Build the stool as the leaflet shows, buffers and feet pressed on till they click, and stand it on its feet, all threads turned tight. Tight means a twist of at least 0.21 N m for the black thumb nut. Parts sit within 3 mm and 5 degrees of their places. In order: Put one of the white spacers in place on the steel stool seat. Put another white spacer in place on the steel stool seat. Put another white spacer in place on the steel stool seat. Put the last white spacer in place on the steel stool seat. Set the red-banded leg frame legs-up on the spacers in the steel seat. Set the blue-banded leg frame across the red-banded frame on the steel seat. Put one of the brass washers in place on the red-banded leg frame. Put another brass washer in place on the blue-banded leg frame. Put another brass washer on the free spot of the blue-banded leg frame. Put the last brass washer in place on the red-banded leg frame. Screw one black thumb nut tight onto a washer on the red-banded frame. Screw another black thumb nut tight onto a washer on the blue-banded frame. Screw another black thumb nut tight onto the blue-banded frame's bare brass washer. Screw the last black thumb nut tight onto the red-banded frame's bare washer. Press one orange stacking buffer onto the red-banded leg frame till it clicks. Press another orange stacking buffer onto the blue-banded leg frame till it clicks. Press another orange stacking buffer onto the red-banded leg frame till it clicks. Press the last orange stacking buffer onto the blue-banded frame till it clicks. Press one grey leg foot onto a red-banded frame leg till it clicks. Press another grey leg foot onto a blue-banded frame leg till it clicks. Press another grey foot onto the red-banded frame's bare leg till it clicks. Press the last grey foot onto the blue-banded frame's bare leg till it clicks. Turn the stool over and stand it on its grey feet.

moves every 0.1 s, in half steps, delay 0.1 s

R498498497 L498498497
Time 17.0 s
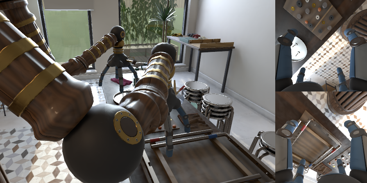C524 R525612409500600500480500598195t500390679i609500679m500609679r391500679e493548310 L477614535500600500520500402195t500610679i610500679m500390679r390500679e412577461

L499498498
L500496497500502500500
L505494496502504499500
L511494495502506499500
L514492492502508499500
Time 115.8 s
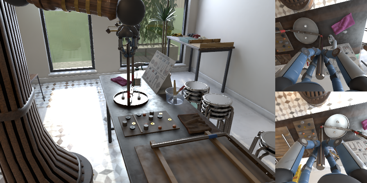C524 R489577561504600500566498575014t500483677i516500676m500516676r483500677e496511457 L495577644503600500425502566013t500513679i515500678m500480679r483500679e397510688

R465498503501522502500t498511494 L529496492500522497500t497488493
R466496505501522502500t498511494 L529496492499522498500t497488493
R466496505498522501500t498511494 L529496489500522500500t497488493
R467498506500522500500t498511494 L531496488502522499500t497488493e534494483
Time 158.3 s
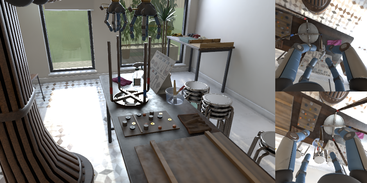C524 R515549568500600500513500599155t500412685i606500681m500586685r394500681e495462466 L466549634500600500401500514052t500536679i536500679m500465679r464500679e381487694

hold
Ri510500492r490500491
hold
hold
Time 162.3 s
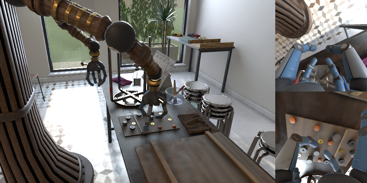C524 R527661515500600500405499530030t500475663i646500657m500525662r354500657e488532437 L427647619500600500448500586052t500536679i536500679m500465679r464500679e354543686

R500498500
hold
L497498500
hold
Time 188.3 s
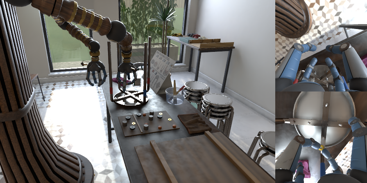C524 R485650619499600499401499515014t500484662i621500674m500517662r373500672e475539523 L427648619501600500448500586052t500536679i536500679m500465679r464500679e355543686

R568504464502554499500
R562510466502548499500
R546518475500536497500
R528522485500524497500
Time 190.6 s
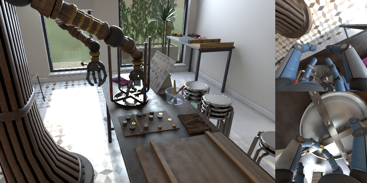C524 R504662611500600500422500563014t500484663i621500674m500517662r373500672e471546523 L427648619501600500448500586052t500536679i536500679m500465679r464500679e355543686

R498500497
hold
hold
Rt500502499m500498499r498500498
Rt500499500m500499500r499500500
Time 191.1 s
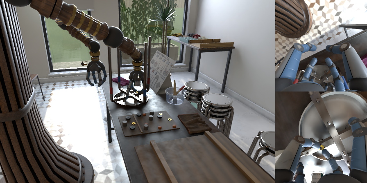C524 R504663611500600500422500562014t500484663i621500674m500517662r373500672e471546523 L427648619501600500448500586052t500536679i536500679m500465679r464500679e355543686

Rm500501500
R499494498t500498500m500502500r498500499
R499474498t500495500i507500496m500505500r494500496
R495450496500498500500t500492500i513500492m500507500r488500492
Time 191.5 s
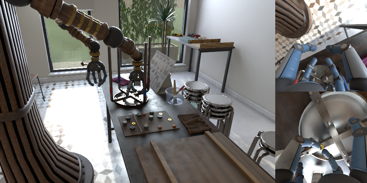C524 R504662611500600500422500563016t500482663i621500674m500518662r373500672e471546523 L427648619501600500448500586052t500536679i536500679m500465679r464500679e355543686

R478436494500486500500t500494500i514500491m500506500r486500490
R458438493501472502500i512500492r489500491e533470471
R436462490500456503500i509500494e524478478
R423486486498446501500i506500496r495500496e512492482
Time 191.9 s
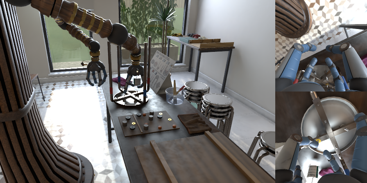C524 R498649610501600501413500550030t500475663i637500664m500525662r358500661e480539514 L427648619501600500448500586052t500536679i536500679m500465679r464500679e355543686

R422498474498442501500i506500496r497500497e510500476
R437500457498444501500i505500496e516498464
R465502427500452503500e526496440
R493502401501460502500i501500499r499500499e531494416
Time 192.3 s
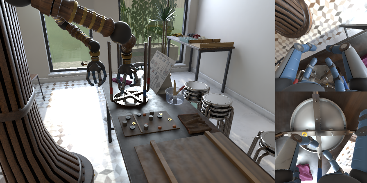C524 R484649605501600500401501513030t500475663i645500658m500525662r355500658e483538508 L427648619501600500448500586052t500536679i536500679m500465679r464500679e355543686

R518500391501472502500i504500496e529492407
R527500390498482501500e525490408
R525498391498484501500e519490410
R515498391498486501500i503500497e515488408
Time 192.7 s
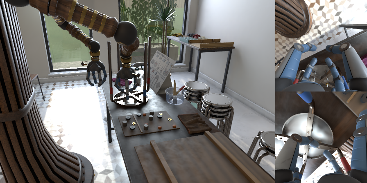C524 R486649582501600501401501490030t500475663i643500660m500525663r354500658e490536487 L427648619501600500448500586052t500536679i536500679m500465679r464500679e355543686

R501500391498488501500e511486409
R491500391498488501500i503500497e506486412
R493498391498492501500e501484408
R501500391e496484409
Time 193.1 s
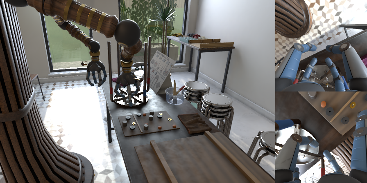C524 R487649559500600501402501479030t500475663i643500661m500525663r354500658e493532464 L427648619501600500448500586052t500536679i536500679m500465679r464500679e355543686

R517500394498510501500i503500497
R537498397498520501500
R553500405498526501500
R568502419498530501500i503500497
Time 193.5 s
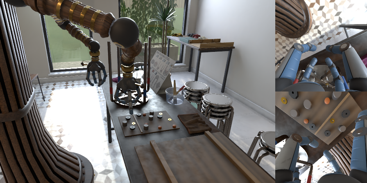C524 R491649535500600501401500485030t500475663i641500662m500525663r354500658e491529443 L427648619501600500448500586052t500536679i536500679m500465679r464500679e355543686

R587502453500534500500e492498476
R598504486500536500500i503500497e503502510
R598506520497532500500i503500497
R593508544499528498500i506500494
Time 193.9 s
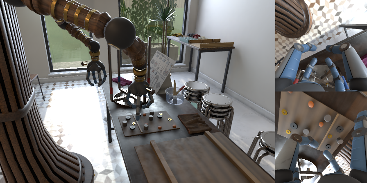C524 R510650524500600501401499510030t500475663i640500663m500525663r354500658e489529435 L427647619501600500448500586052t500536679i536500679m500465679r464500679e355543686

R588510560499524498500
R584512565500522497500e512524599
R577518566500520497500e508522603
R571526557500518497500e500526603
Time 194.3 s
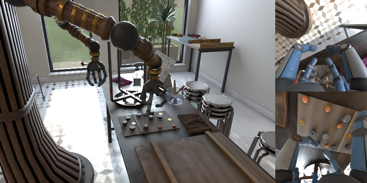C524 R531653536499600500405499530030t500475663i640500663m500525663r354500658e491534453 L427648619500600500448500586052t500536679i536500679m500465679r464500679e355543686

R549534541500512497500
R528534525500506497500
R510520510502504496500
hold
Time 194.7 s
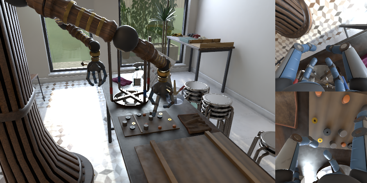C524 R543660546498600500408499540030t500475663i640500663m500525663r354500658e490539471 L427648619500600500448500586052t500536679i536500679m500465679r464500679e355543686

hold
hold
R497500500
hold
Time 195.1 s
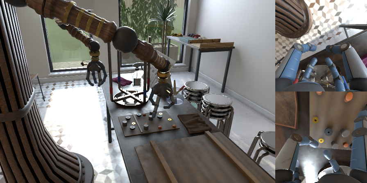C524 R543661546500600500409500541030t500475663i640500663m500525663r354500658e490540471 L427647619501600500448500586052t500536679i536500679m500465679r464500679e355543686

R497500500
R497500500
hold
hold
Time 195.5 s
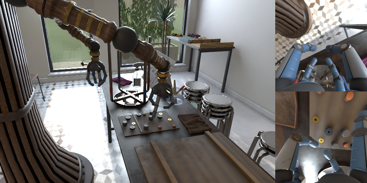C524 R543661547500600500409500540030t500475663i640500663m500525663r354500658e490540471 L427648619501600500448500586052t500536679i536500679m500465679r464500679e355543686

R499514496
R499528496
R498534497
R498532497
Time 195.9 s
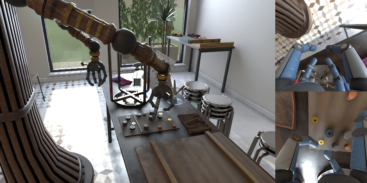C524 R543665546500600500408499540030t500475663i640500663m500525662r354500658e489542473 L427648619501600500448500586052t500536679i536500679m500465679r464500679e355543686

R498528497
R498524497
R500518497
R499512498
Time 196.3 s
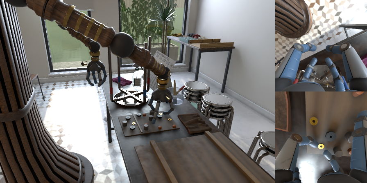C524 R543672546500600500409500540030t500475663i640500663m500525662r354500658e486547477 L427648619501600500448500586052t500536679i536500679m500465679r464500679e355543686

hold
R496500498
Ri507500494
Ri507500493m500501501
Rt500502501i506500495m500498501
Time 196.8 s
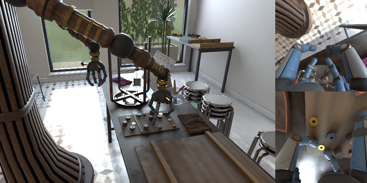C524 R543673546500600500409500540030t500475662i641500662m500525662r354500658e486548477 L427648619501600500448500586052t500536679i536500679m500465679r464500679e355543686

R496502498t500504501i502500498m500496501
R496504498t500505500m500495500
Rt500505500m500495500
R496502498t500505500m500495500
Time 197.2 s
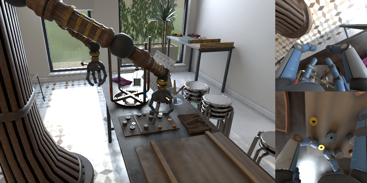C524 R543673546500600500409500540024t500479663i643500660m500522663r354500658e486548477 L427648619501600500448500586052t500536679i536500679m500465679r464500679e355543686

Rm500496501
Rt500501500m500498499
Rt500502498i499500500m500496497r505500505
Ri495500504r508500506
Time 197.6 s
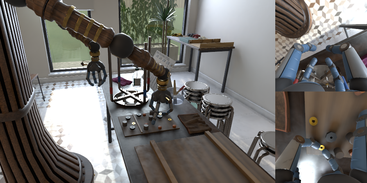C524 R543673546500600500409500540016t500483662i643500660m500518663r354500658e486548477 L427648619501600500448500586052t500536679i536500679m500465679r464500679e355543686

R498500497i494500505m500496498r508500506
R499494498i494500504r508500506e503492510
R499486498i494500504m501496498r508500505e505488504
R497478500t500502499i495500504r508500505e505490494
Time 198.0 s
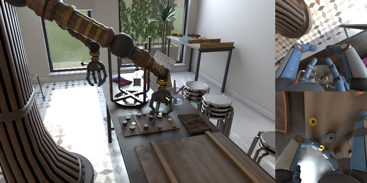C524 R543673546500600500409500540014t500483662i638500665m499517662r363500665e486547478 L427648619501600500448500586052t500536679i536500679m500465679r464500679e355543686

R498474497i492500505r508500505
R499474496i494500504r506500504
R499476498i497500502r506500504
R497480500i497500502r506500503
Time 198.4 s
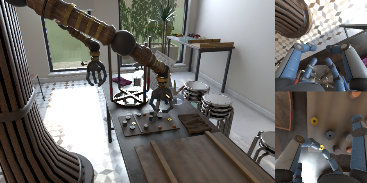C524 R543668546500600500409500541014t500483662i629500671m500517662r373500671e488544474 L427648619501600500448500586052t500536679i536500679m500465679r464500679e355543686

R499484498
R499490498i498500501
hold
hold
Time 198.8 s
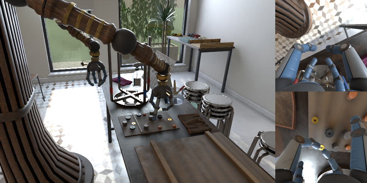C524 R543665546500600500409500540014t500483662i626500672m500517662r379500674e489542473 L427648619501600500448500586052t500536679i536500679m500465679r464500679e355543686

Ri498500501
hold
R499498496
R499496496
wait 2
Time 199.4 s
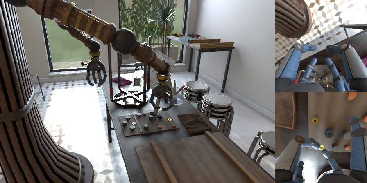C524 R543665546500600500409500540014t500483662i624500673m500517662r379500674e489542472 L427648619501600500448500586052t500536679i536500679m500465679r464500679e355543686

hold
R494478495500498500500
R485458489
R463450472500496500500e514468443
R437454454500492500500e511468423
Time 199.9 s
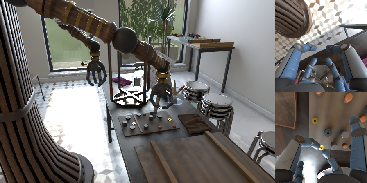C524 R542660545500600500408500540014t500483662i624500673m500517662r379500674e490540468 L427648619500600500448500586052t500536679i536500679m500465679r464500679e355543686

R424464442500490500500e502472410
R416476437500488503500e493478411
R408484438500488503500e488488422
R406490442500488503500e486490429
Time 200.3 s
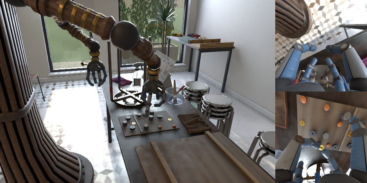C524 R524651532501600500405501532014t500483662i624500673m500517662r379500674e490531443 L427647619501600500448500586052t500536679i536500679m500465679r464500679e355543686

R402492457500486503500e486492443
R398492475500486503500e489496464
R401494510500488503500e498502497
R411496544500490503500
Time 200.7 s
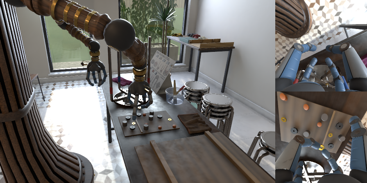C524 R505650524501600501403501523014t500483662i624500673m500517662r379500674e488530433 L427647619501600500448500586052t500536679i536500679m500465679r464500679e355543686

R428498574498492501500
R445500591498494501500
R460500598
R471498600
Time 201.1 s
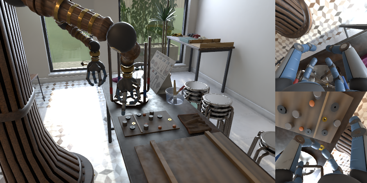C524 R489649539500600500401500517014t500483662i624500673m500517662r379500674e489534445 L427648619500600500448500586052t500536679i536500679m500465679r464500679e355543686

R485498602e507516599
R496498604503504500500e503512604
R506498604
R515498603502504499500
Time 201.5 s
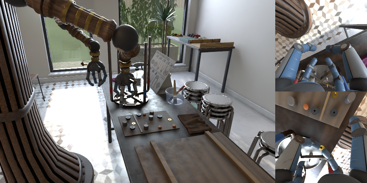C524 R485649562500600500402500518014t500483662i624500673m500517662r379500674e491538467 L427648619500600500448500586052t500536679i536500679m500465679r464500679e355543686

R521498601
R527498599e485502602
R530498599502496499500e480496606
R525496600502490499500e473496603
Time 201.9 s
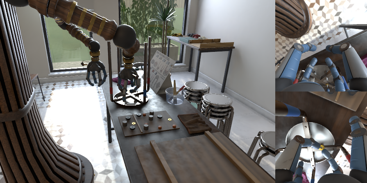C524 R489650586499600499402499520014t500483662i624500673m500517662r379500674e488540489 L427648619500600500448500586052t500536679i536500679m500465679r464500679e355543686

R504496591503472498500e471496597
R481498580503456498500t500503498i498500500m499497498e469496584
R467500561503448498500e472498567
R462506542503448498500i498500501e476502549
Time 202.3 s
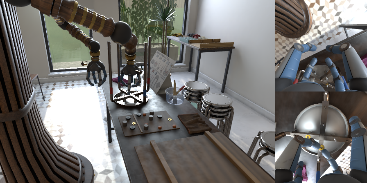C524 R490650607499600499400499500014t500483662i623500674m499517662r379500674e482538511 L427648619500600500448500586052t500536679i536500679m500465679r464500679e355543686

R471518525503462498500e478508535
R481526514502476499500
R489518505502488499500
hold
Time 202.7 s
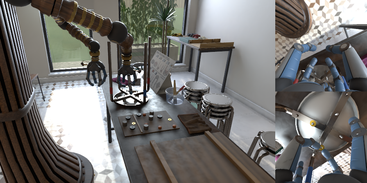C524 R484654614500600500405500470014t500484662i622500674m499517662r379500674e477540519 L427648619501600500448500586052t500536679i536500679m500465679r464500679e355543686

hold
hold
R499508496
R499520496
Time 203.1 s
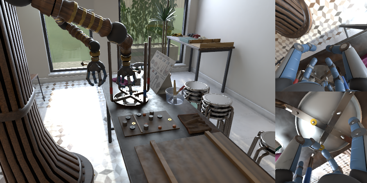C524 R483655615500600500405500469014t500484662i621500675m499517662r379500674e477540519 L427648619501600500448500586052t500536679i536500679m500465679r464500679e355543686

R498520497
R499514498
R499512498500500500500
R496512498
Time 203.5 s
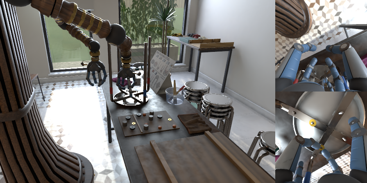C524 R484659614500600500405500469014t500484662i621500675m499517662r379500674e474543521 L427648619501600500448500586052t500536679i536500679m500465679r464500679e355543686

R498514497
R500514497
R499508498
hold
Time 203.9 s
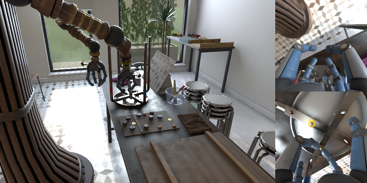C524 R483663614500600500405500469014t500484662i621500675m499517662r379500674e472545522 L427648619501600500448500586052t500536679i536500679m500465679r464500679e355543686

hold
Rt500502499m500497499
Rt500501500m500499500
Rt500499500m500501500
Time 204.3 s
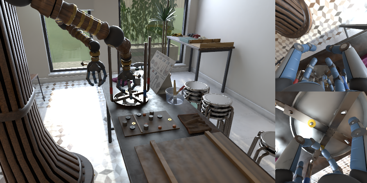C524 R483663614500600500405500469014t500484662i621500675m499517662r379500674e473545521 L427648619501600500448500586052t500536679i536500679m500465679r464500679e355543686

R499494498t500498500
R498476497t500497500m500503500
R501454494500502500500t500493500i512500493m500507500r488500493
R508438487500510500500t500493501i516500490m501506501r485500491e529466482
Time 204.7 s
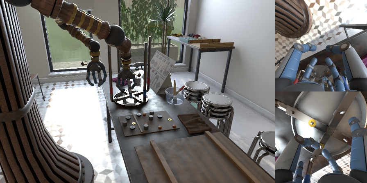C524 R483659614500600500405500469019t500481662i622500674m499519662r379500674e474544521 L427648619501600500448500586052t500536679i536500679m500465679r464500679e355543686

R514436475500522500500i516500489m501505501r485500491
R527458459500538500500i513500490r489500492
R534486441500550503500i509500493r490500492
R527500421500548503500i506500495e524506431
